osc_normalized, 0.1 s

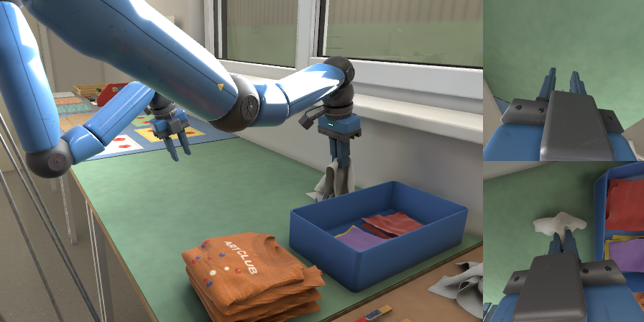R 735 -87 907, 22 4 -98, 0 -100 -4, 9. L 468 278 876, 30 0 -95, -95 1 -30, 31. Base. Camera 38 -713 1209, 52 80 -32, 84 -54 0

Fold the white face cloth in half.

[-0.005, 0.002, 0.021, 0.007, -0.018, 0.000, 0.90, 0.000, 0.000, 0.000, 0.000, 0.000, 0.000, 0.35, 0.000, 0.000, 0.000]
